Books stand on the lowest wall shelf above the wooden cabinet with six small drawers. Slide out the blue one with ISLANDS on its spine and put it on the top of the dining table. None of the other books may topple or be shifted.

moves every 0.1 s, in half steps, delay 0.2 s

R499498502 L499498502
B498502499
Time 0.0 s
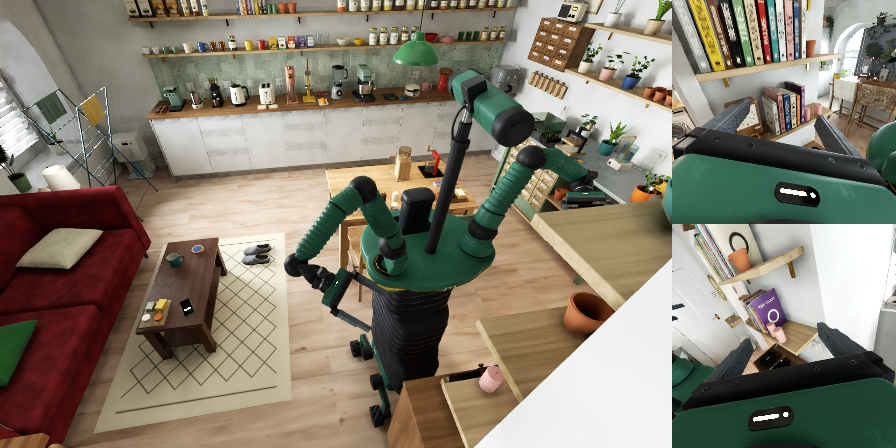C541 R529689374587525459454513412110e520639453 L719676453463513408413530539110e674637500

B493508495
L502498504 B487516491
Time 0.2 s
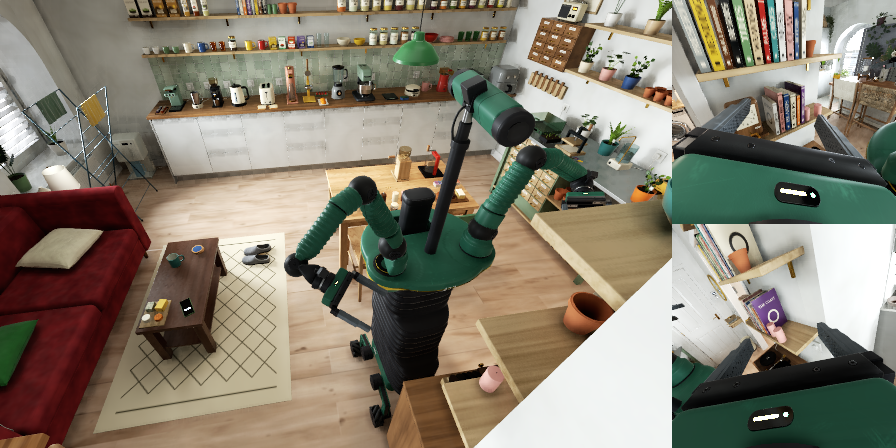C541 R529689375587525459454513412110e520639453 L719676453463513408413530539110e674637500

B481524487
B476531482
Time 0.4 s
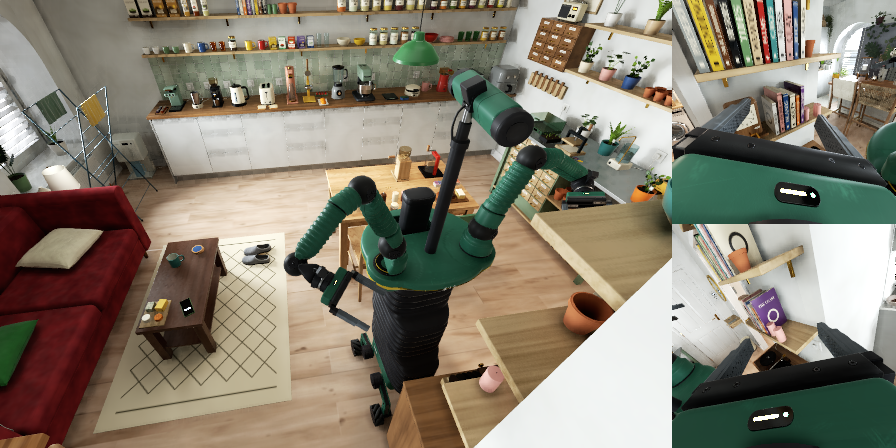C541 R528690378587525458453514413110e522639458 L719676453461513409414530541110e677637502

B471537479
B466542476
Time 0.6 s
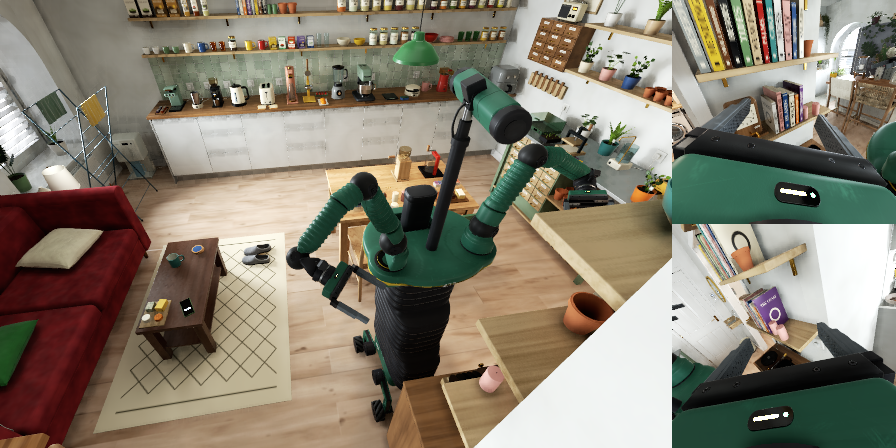C541 R530690387586525455451514414110e527638467 L723676457459513410415530543110e684638507

B463546473
B461549471
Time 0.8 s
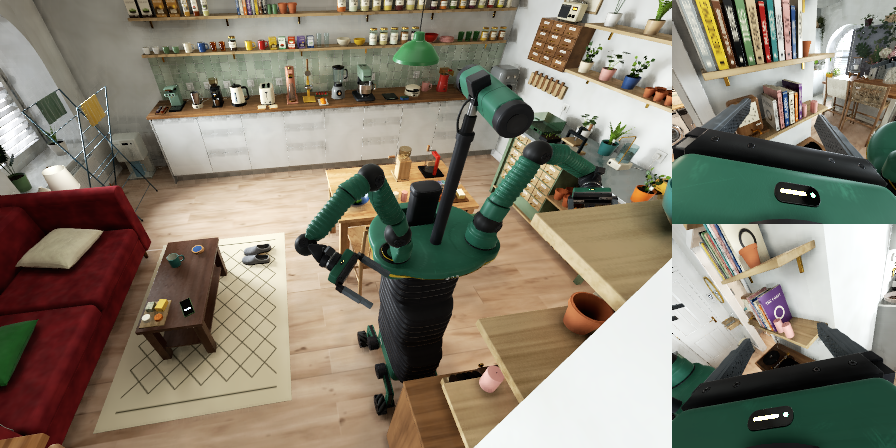C541 R535689400584525452448513416110e534638479 L731676463456513411417530546110e692638514

B460551471
B459551471
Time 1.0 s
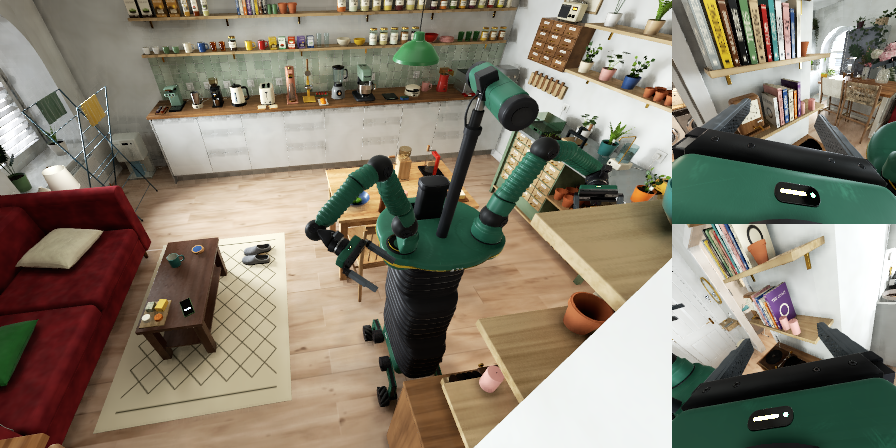C541 R540689414582525448444513418110e542638493 L739677469452513413419530550110e701638521

B460550471
B462548472
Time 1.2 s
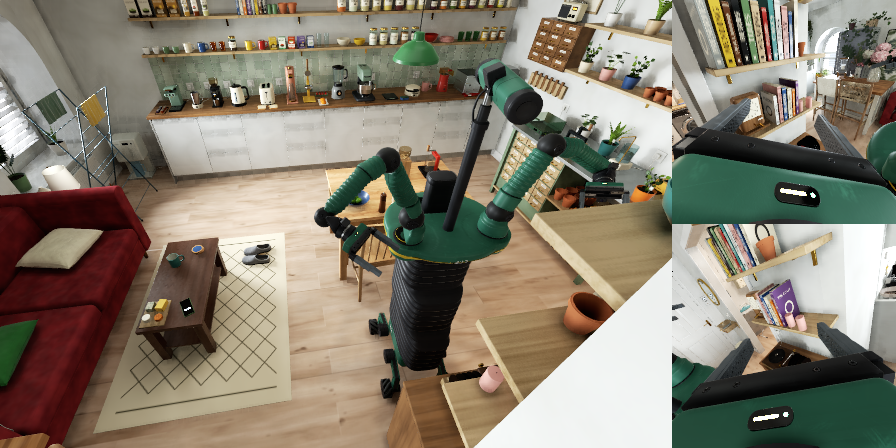C541 R546689429579525444440513421110e550639507 L746676474448513416421530553110e711637527

B465545474
B468541477
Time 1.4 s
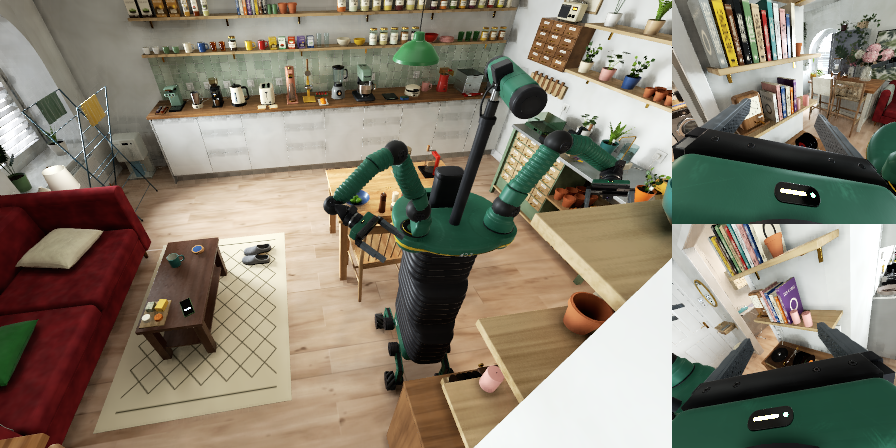C541 R552689443577525441437513424110e559639520 L754676479444513418423530557110e721637533

R498500493 B472535480
B477528483
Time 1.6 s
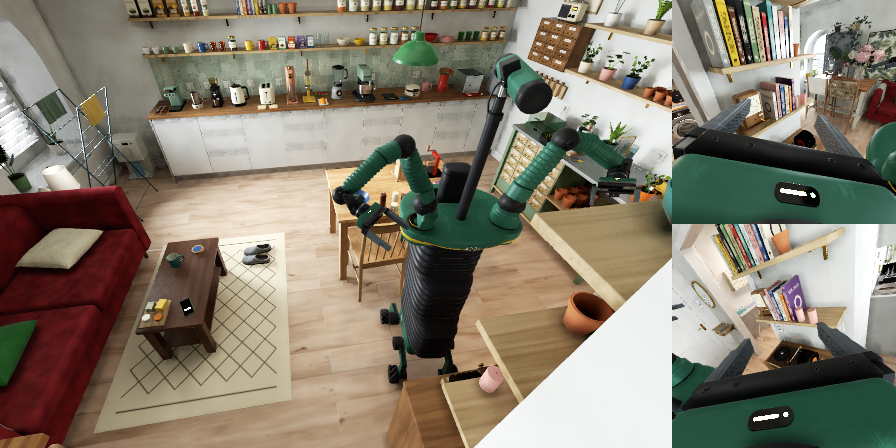C541 R558688454574525438434513426110e568639531 L762677483441512420426530560110e730637538

B483521487
B489513492
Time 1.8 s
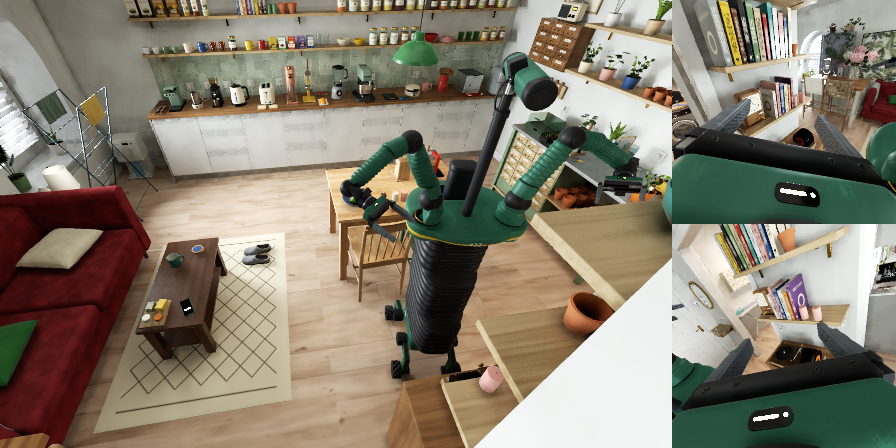C541 R564688463572526436431513428110e574639539 L769677486438512422427530562110e736637541

B495506497
hold
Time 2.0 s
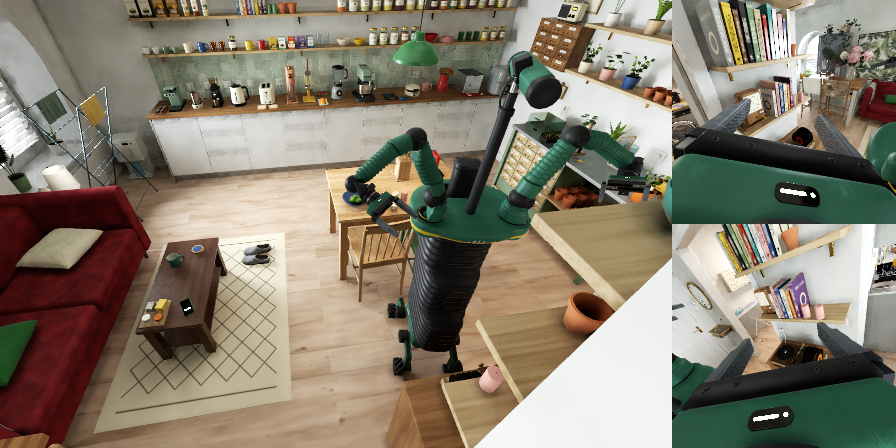C541 R566688466572526435431513429110e577639543 L770677487438512423428530563110e738637543

hold
hold
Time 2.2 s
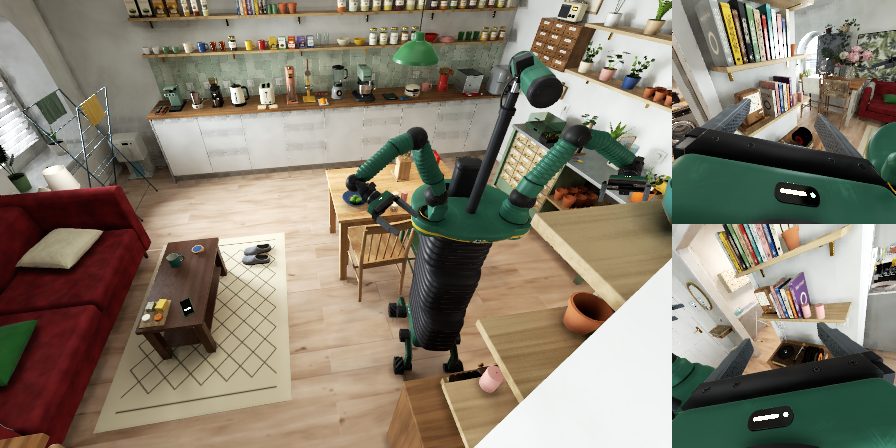C541 R565688466572525435431513429110e577639543 L769677486438513423428530563110e738637543

hold
hold
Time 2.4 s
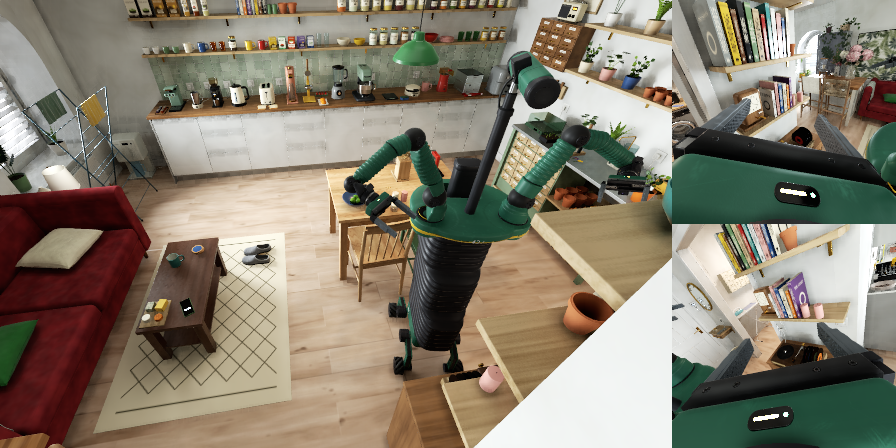C541 R563689465572525435431514429110e577639543 L768676485438513423428530563110e739637543

R528534468514496517500 L491510474495506490496
R545574430529490533495 L472522444489510480491
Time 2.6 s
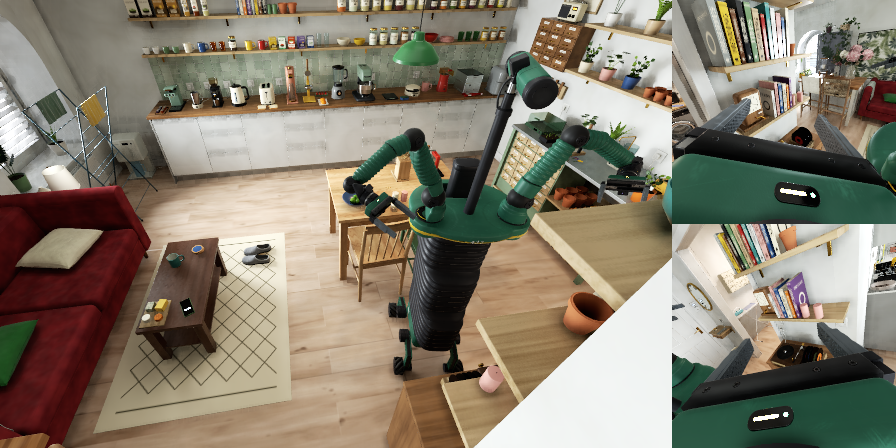C541 R563689465572525435431513429110e578639543 L768676486438513423428530563110e740637543

R550592411533488542500 L465528425488512477500
R545594409529492546494 L463528420490510475496
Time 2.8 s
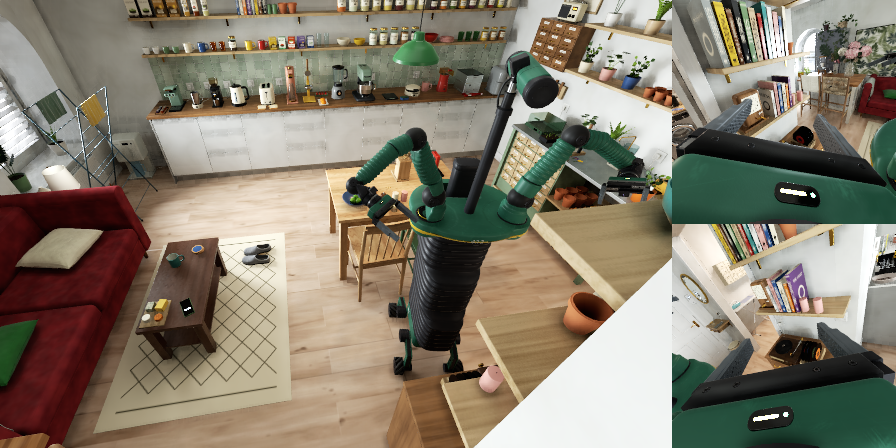C541 R570699457570544443433512427105e579638539 L765680479435514425435540564101e739637541

R541596413522494551500 L462526425491510474500
R538594419515494550496 L464524432492508472495
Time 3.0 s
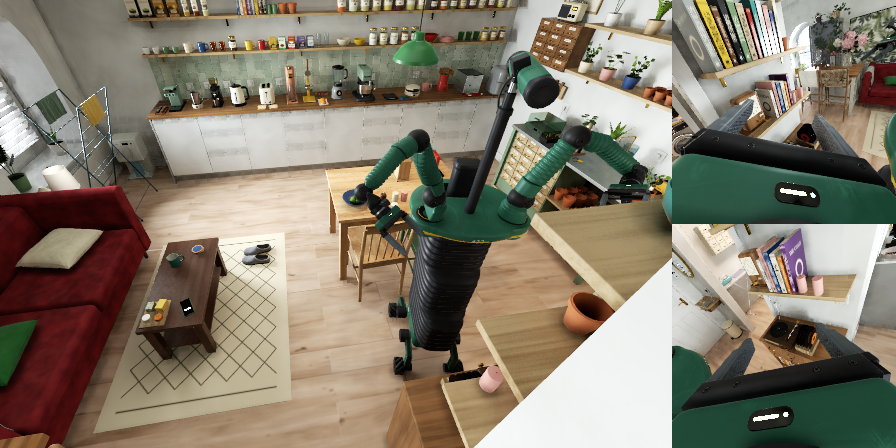C541 R575710446563560451433508426102e581638534 L761683469434518427441548565097e739637539

R537592424508494549500 L466524436494506471500
R537590424502494547496 L466524436494504471496
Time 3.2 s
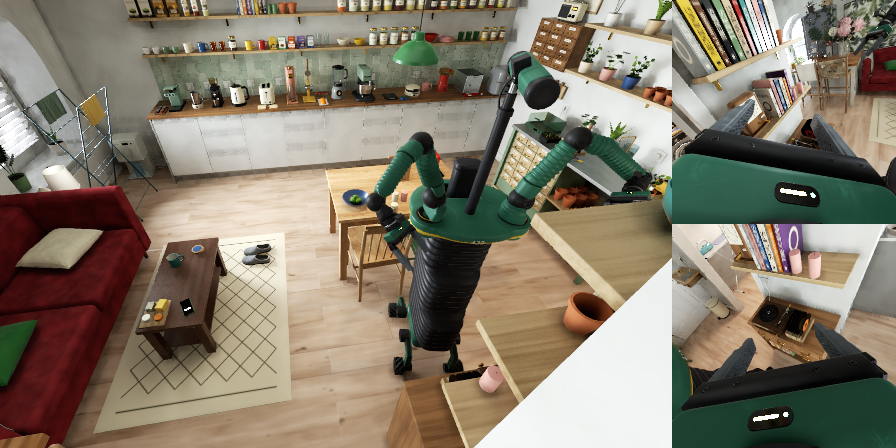C541 R578718439555570455434503425098e582638529 L758685463433521429447554566092e738636537

R543590423497496543500 L464524432496504470500
R548590423493496539497 L462526430498502469495
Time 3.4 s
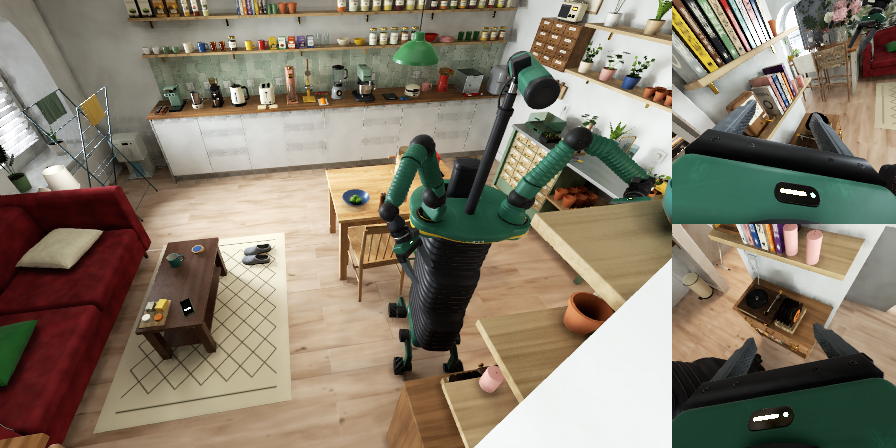C541 R582728431544579457437493423094e582639524 L754688456434527430455561565088e736635535

R556588429488494532500 L462524430498502469500
R564586436485492527496 L464522432499502470495
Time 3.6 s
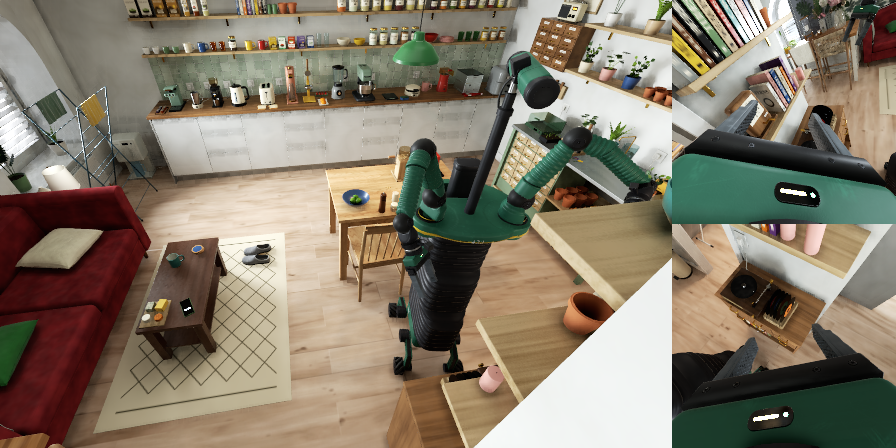C541 R587738423534583456440483422091e582641517 L750691448436533430463566566083e733635533

R573584444483492522500 L463522436501500469500
R583580450480492517496 L460520436501498469496
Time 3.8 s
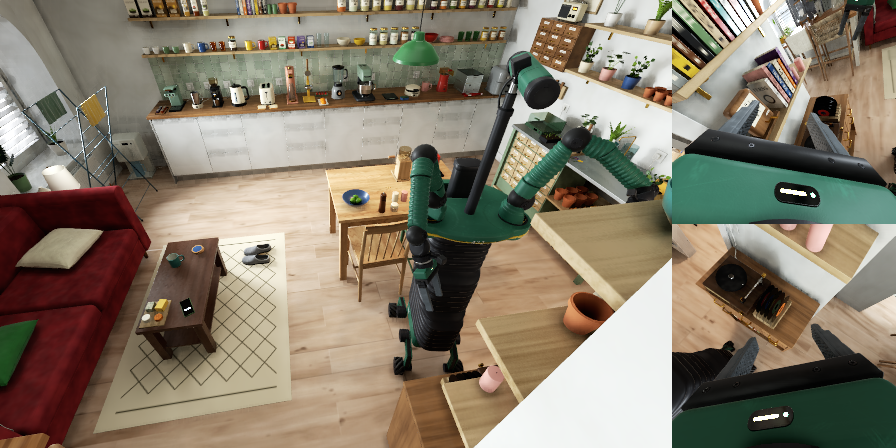C541 R594748415528584453445474421087e582644510 L746694440439540431471570566078e731634531

R592574458478492510500 L459518435501498472500
R600568465478494504496 L457518436502498473495
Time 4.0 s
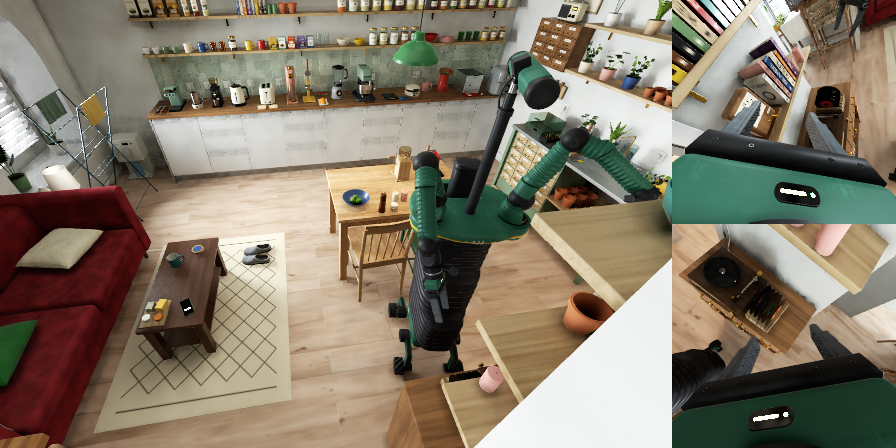C541 R603757409524582449450466421083e582648503 L742697433444546431479572566074e728634529

R610560468476494497500 L455516439502498473500
R619550473472494492496e474582432 L453514438501498474495
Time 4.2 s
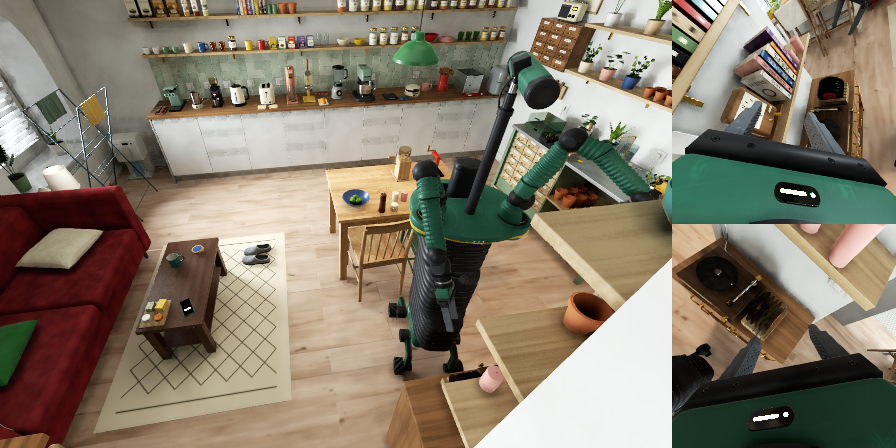C541 R616766404525577442453457423079e581654496 L736700424450554432488573567069e726633528

R624534476471498485500e477592435 L449510440501498477500
R630520478472500478496 L448510441500498479500
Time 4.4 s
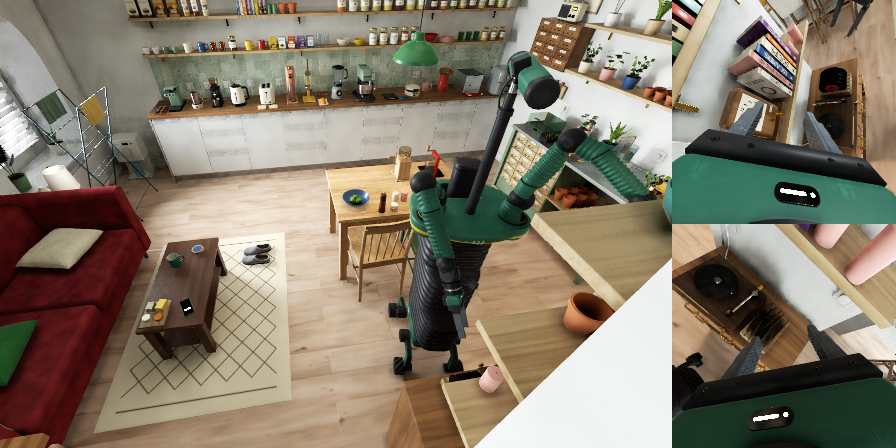C541 R625770402527573437453453425075e578662488 L732701419454557432493574567064e724633527

R633504478470502471500 L445508444499496480500
R633484475465506464500 L444506446497496485500
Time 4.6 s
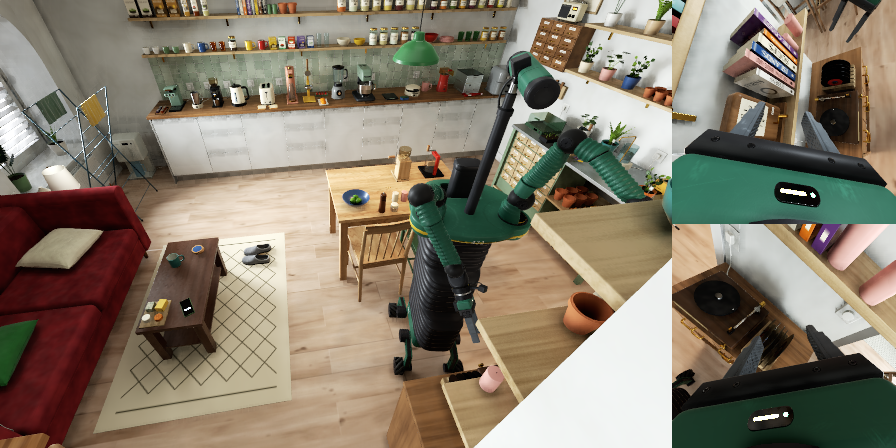C541 R639773399532564430450449430071e577672482 L726703412458561433499574567064e724633525

R627462470464510456500 L441504446496496486500
R615442465464514450500 L437502448493496486500
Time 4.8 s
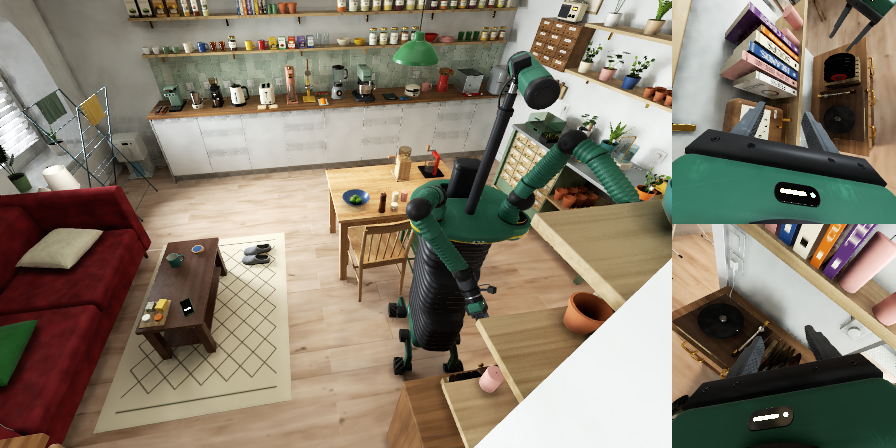C541 R653772396538551423442448437071e576686476 L720704406463563432503574567064e724634523

R595426461461518447500e530632468 L437500451492496488500
R575416459461520445500e544622477 L434498454491498489500
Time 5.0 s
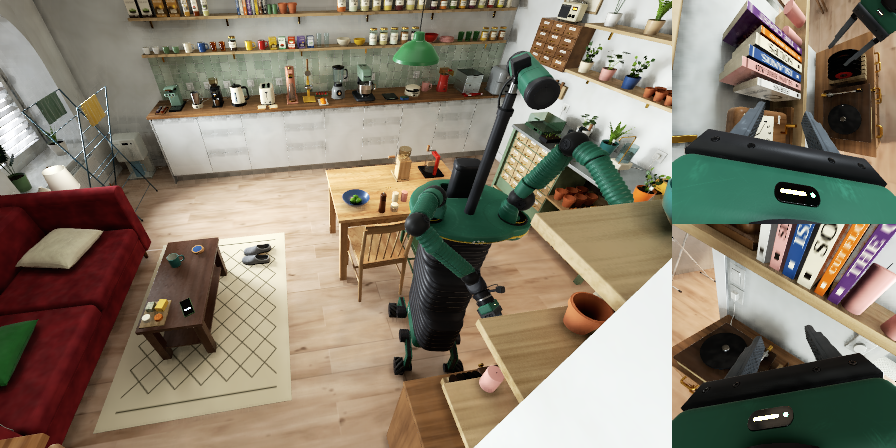C541 R666767392541534415431452447071e577700472 L714705400466564431506575566064e724634520

R554410459459520443500e554610483 L432494454487498491500
R534408461458520445500 L430494455485496493500
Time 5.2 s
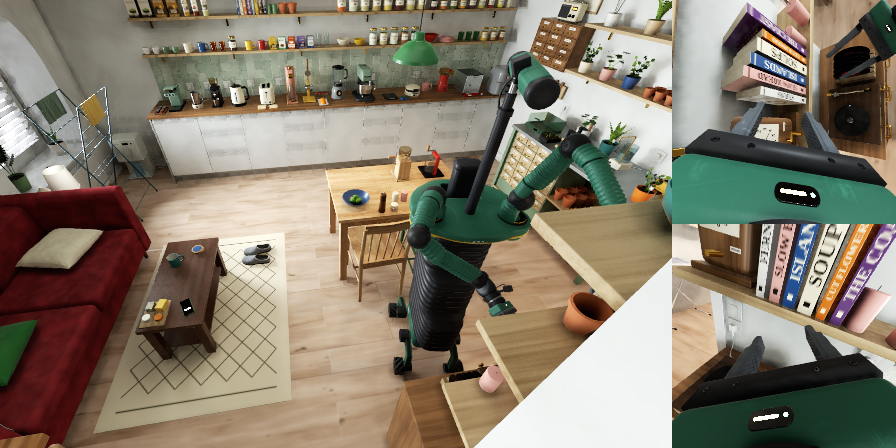C541 R676756386538509408416463461071e582712469 L705705393470562428510577563064e724635517

R522408466457518446500 L429494460484496494500
R511408472454516449500 L428490461481498494500
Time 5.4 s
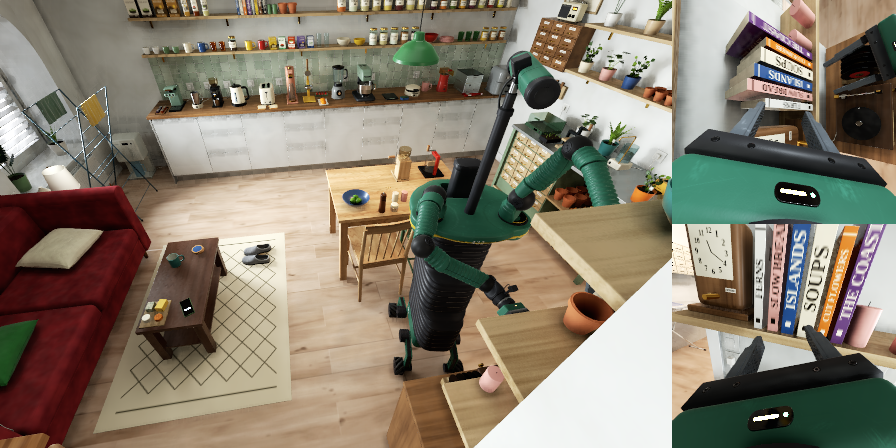C541 R679749382533493406409472470071e588721468 L699705389472560425511579560064e723636514

R506416484454512458500 L434490466481498494500
R504428495459506467500 L444490473484496497500
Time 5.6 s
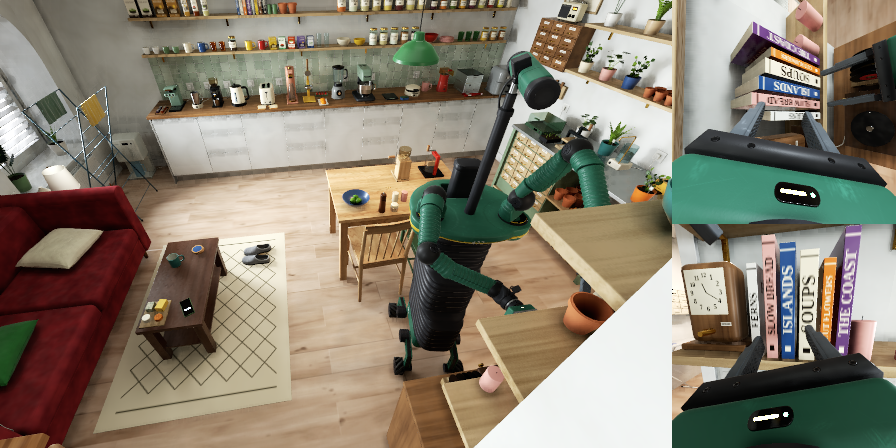C541 R680739379524473407403485479071e595729467 L691705385473556422512583555064e721637511

R503448503467504477500 L460492482489498498500
R502464504478502486500 L474494491491498498500
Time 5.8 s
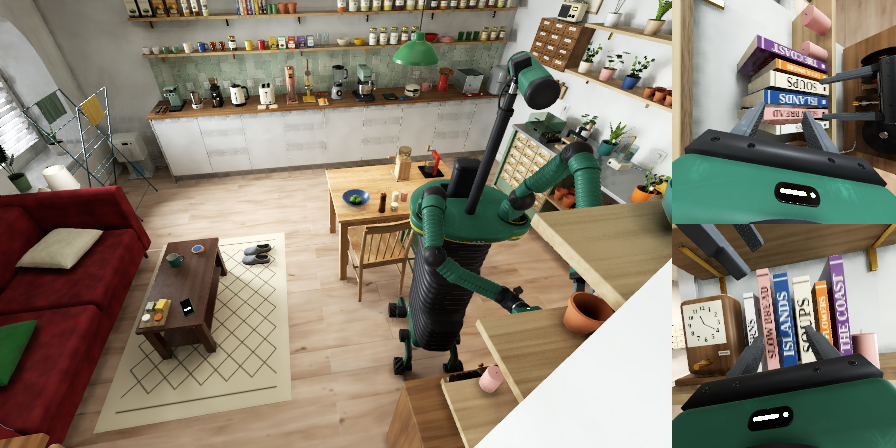C541 R681731377517454413401496483071e602732467 L684704381475551418513586549064e719637508

R502482504488502492500 L487494497
L493494502497500500500
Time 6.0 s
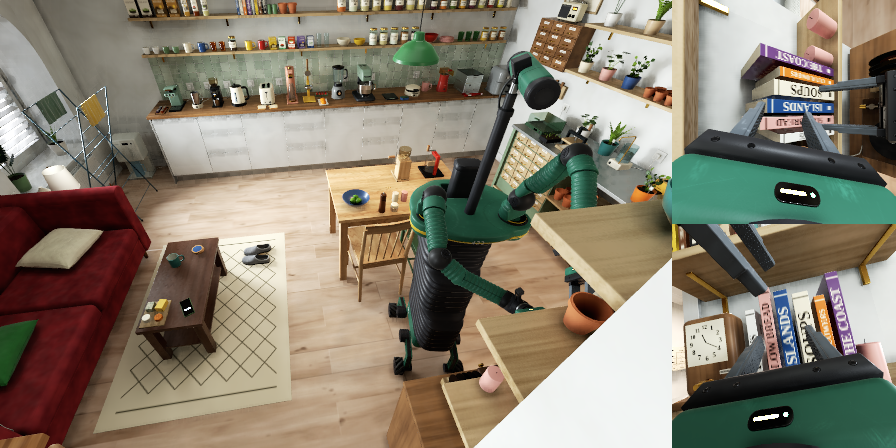C541 R681728377514449415401499484071e606733467 L682704380476550417513587548064e718638506

hold
R497496503
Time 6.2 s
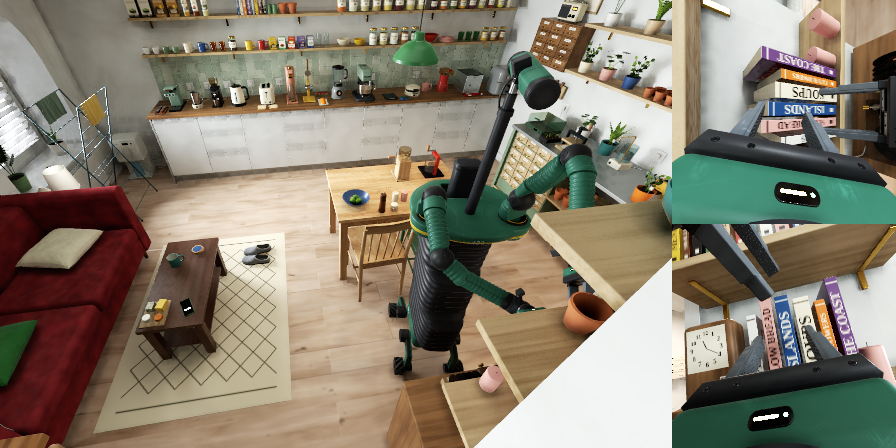C541 R682728377513447416401500485071e608734467 L682704379476549416513587547064e718638506

R497496503 L500498503
hold
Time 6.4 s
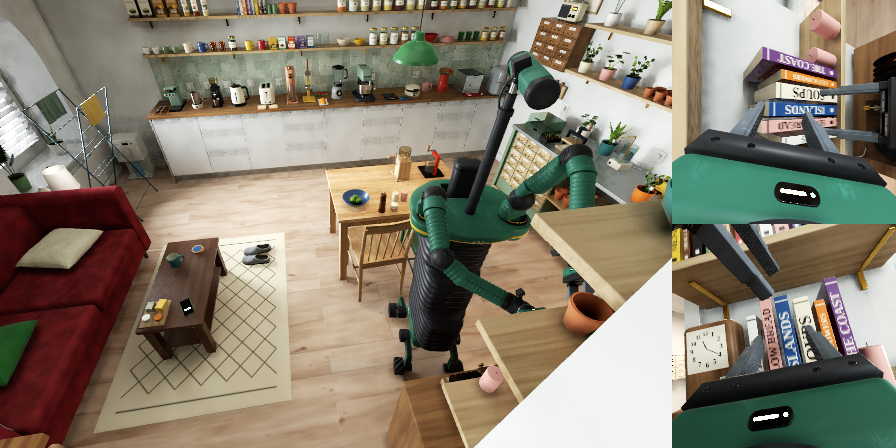C541 R682728377513447416401500485071e608734467 L682704380476549416513587547064e719638506

R497494503
R495492506
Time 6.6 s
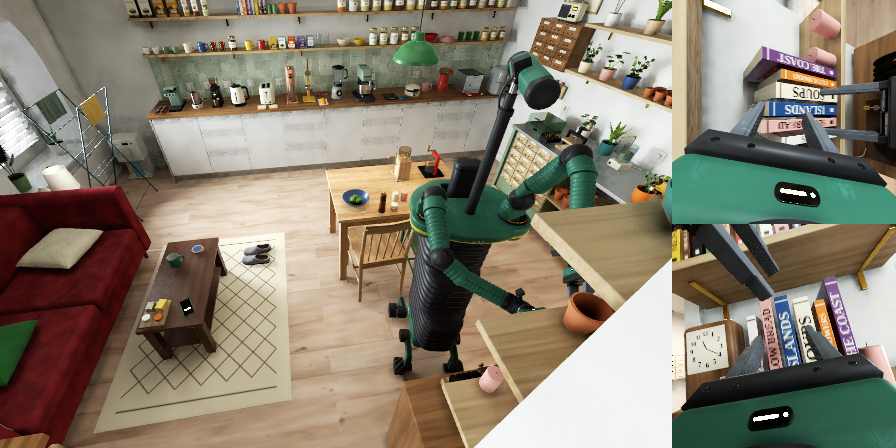C541 R681728377513447416401500485071e608734467 L682704379476549416513587547064e719638506

hold
hold
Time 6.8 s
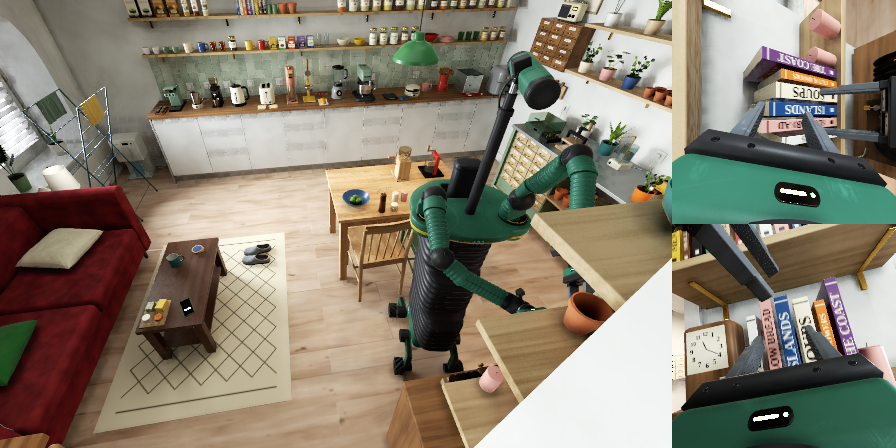C541 R681727378513447416401500485071e607733467 L682704379476549416513587547064e719638506

hold
R498498499500500500497 L500502473
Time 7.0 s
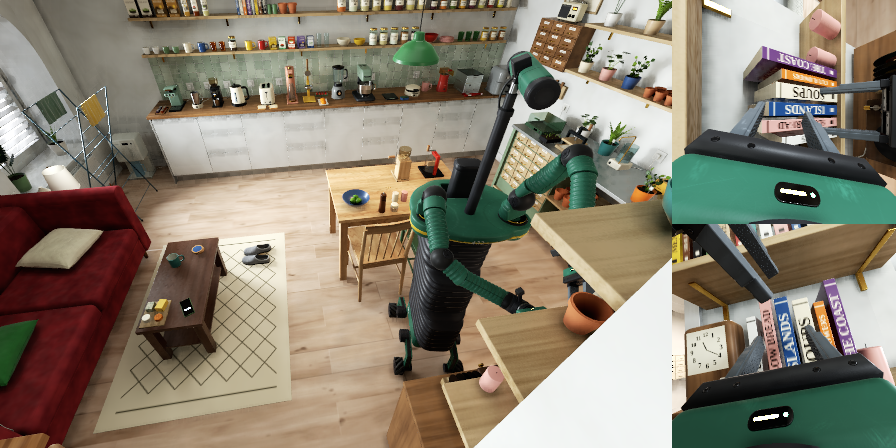C541 R681727378513447416401500485071e607733467 L682704379476549416513587547064e719638506

R498498496500500500495 L502510443
R498498493 L500516439
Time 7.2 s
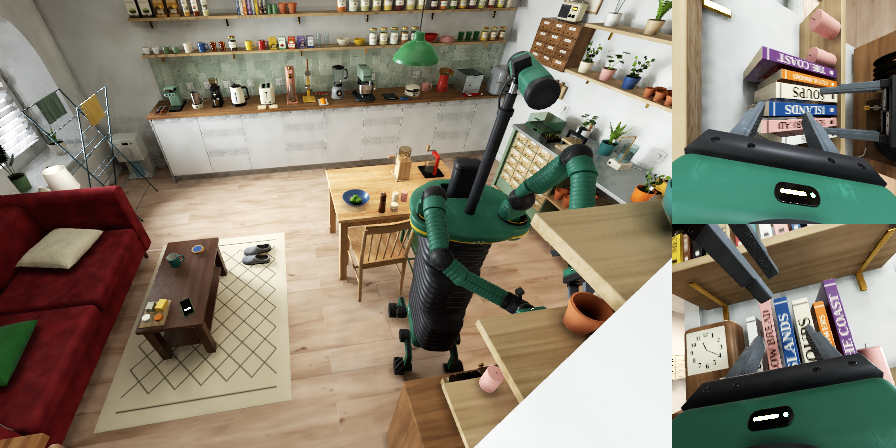C541 R681727378513447416401500485068e607733467 L682704377476548416513587547064e718639504

R498498493 L502518449
R498498496 L501518472
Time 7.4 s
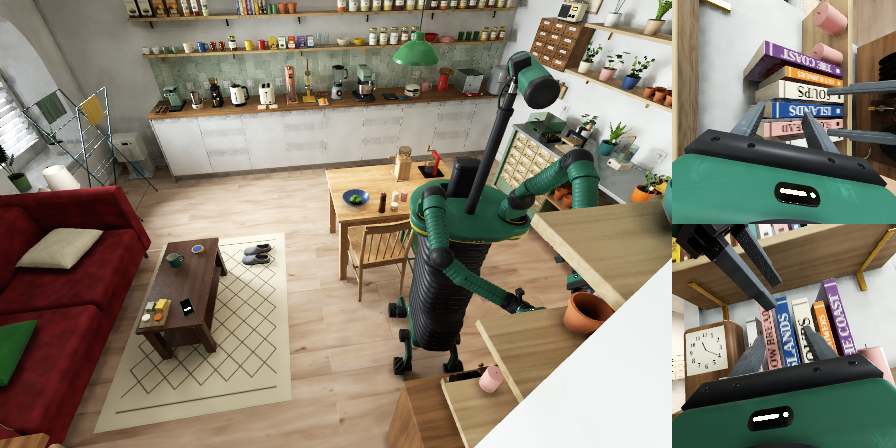C541 R681727377513447416401500485066e607733467 L682706370475549416513587547064e717642498

R498496499500500500496 L500518494
R500496500 L499516507497498500500
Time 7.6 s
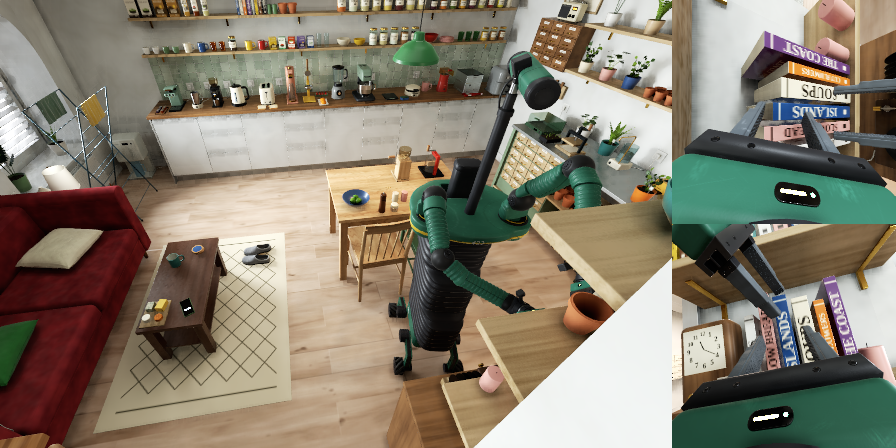C541 R681728376513447416401500485066e608733467 L683709366476549416513587547064e717644494

R498496499 L499516513496500499500
R498498496 L497520521493500499500
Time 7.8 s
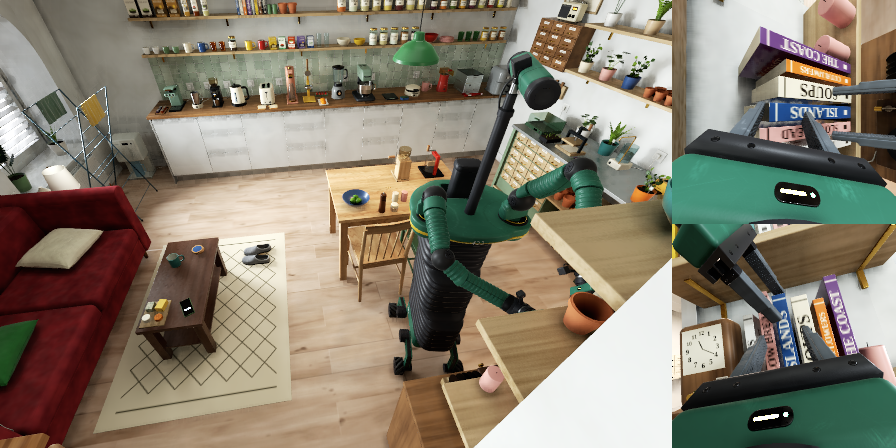C541 R681727375513447416401500485062e608733467 L683710366476548415513588546066e719645493

R498498493500500500495 L496520529490500496500
R500500494 L497520537485502495500
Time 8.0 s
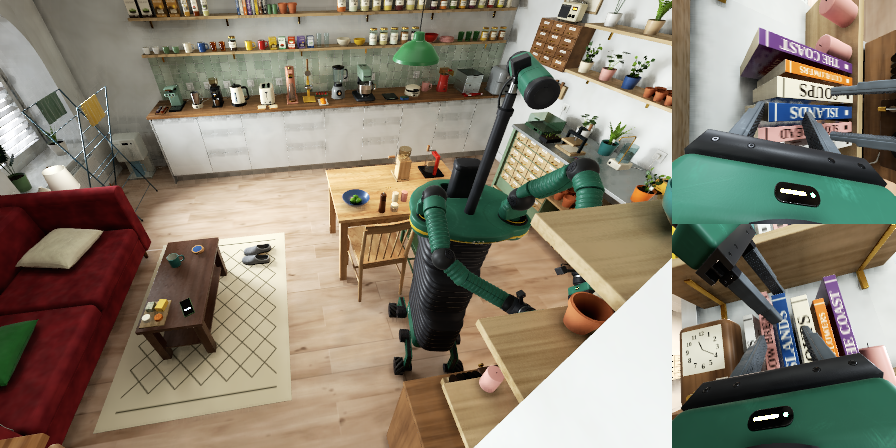C541 R681727375513447416401500485062e609733467 L682710367477544413513590542067e723646493

R500500494 L495522543481502494500
R501500493 L494524550478500494500
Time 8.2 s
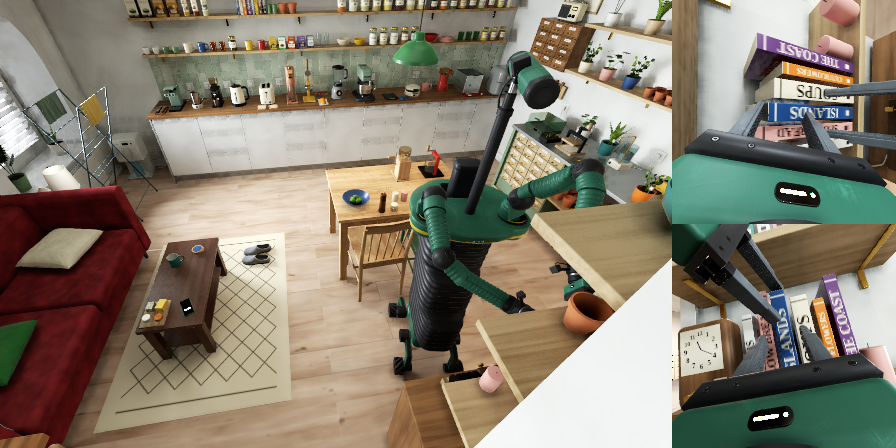C541 R681727374513447416401500485057e609733467 L682710371477537410514593535067e729647493

R501498493500498500496 L492528552477500493500
R499498492 L492530552475500492500
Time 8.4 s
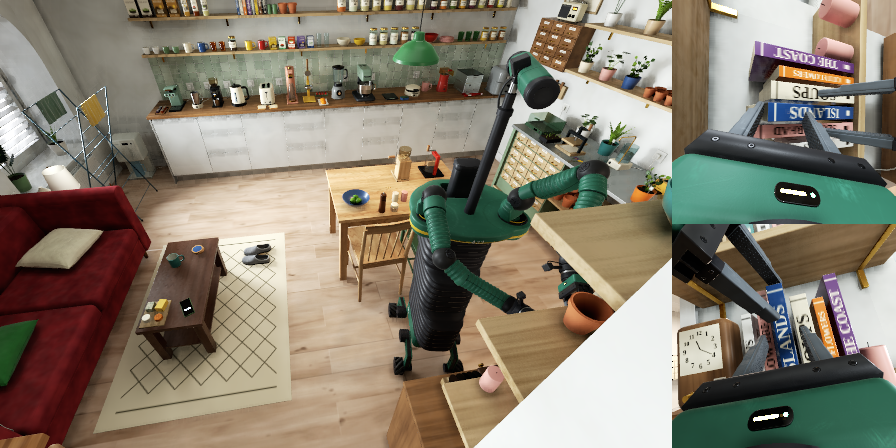C541 R681728373513447416401500485057e610733467 L681711376477528407515596524066e734649493

R498500490 L491530550475500492500
R499500492 L491530547475500492500
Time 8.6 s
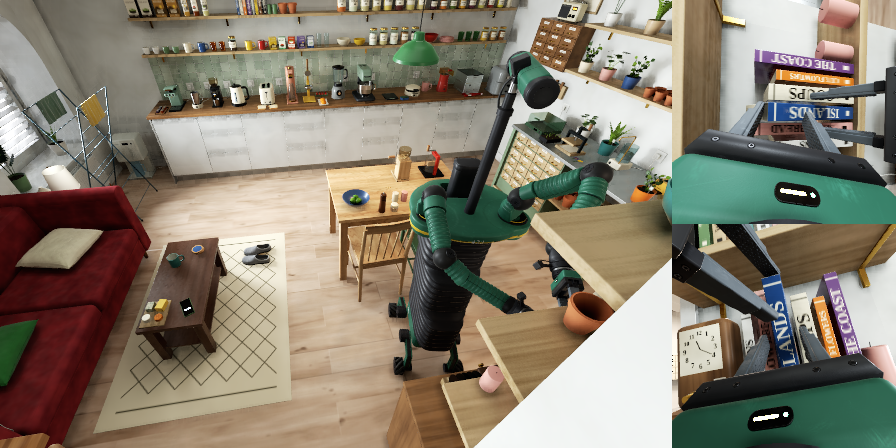C541 R681728373514447416401500484053e610733467 L680713382478516404517598513066e737652491

R499500492501500498495 L492530543475500492500
R498500493 L491526537480498493500
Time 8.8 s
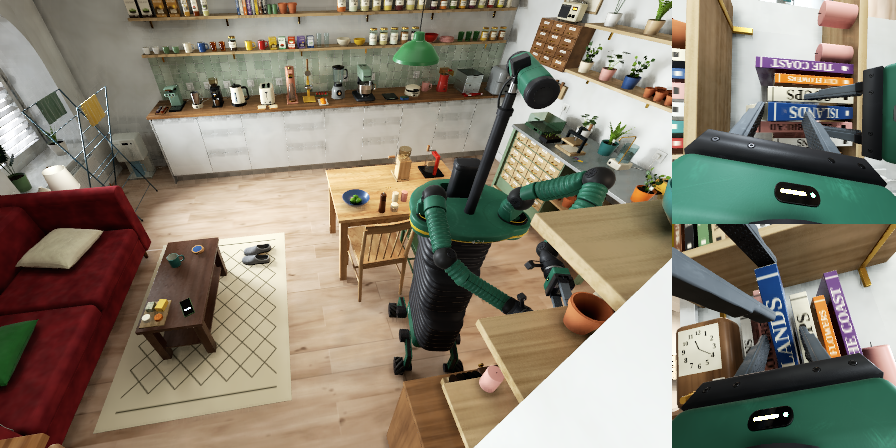C541 R681728372514447416401500484053e610733467 L679715388478506403519598501065e738655488

R497500495 L492522530485498495500
R497498497 L496514517
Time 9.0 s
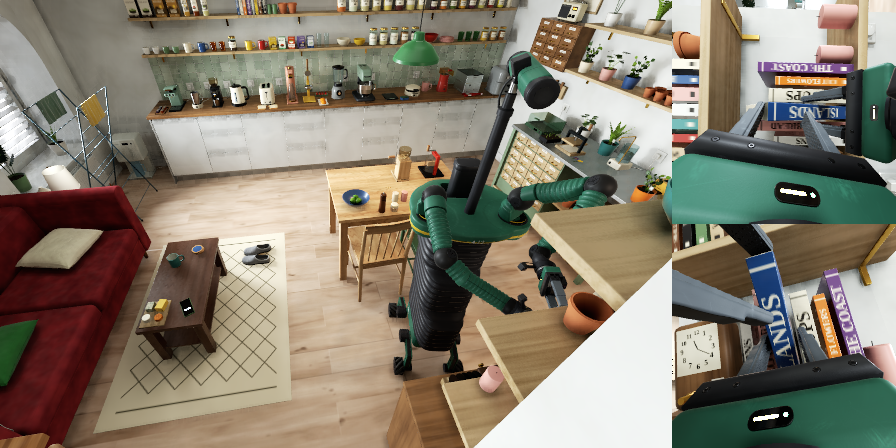C541 R681728371514447416401500484048e611733467 L679717392478497403520598492065e739660483

L498508506500500497500
hold
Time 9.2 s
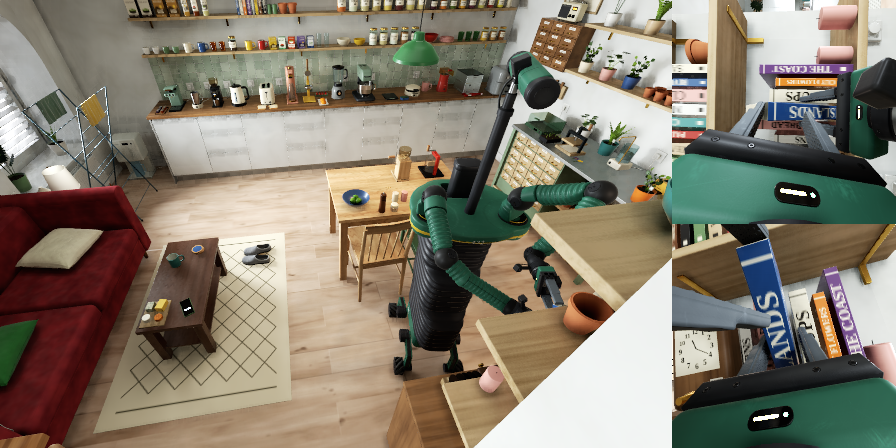C541 R681728370514447416401500484048e611733467 L678718394478493403521597488065e739663481

hold
hold
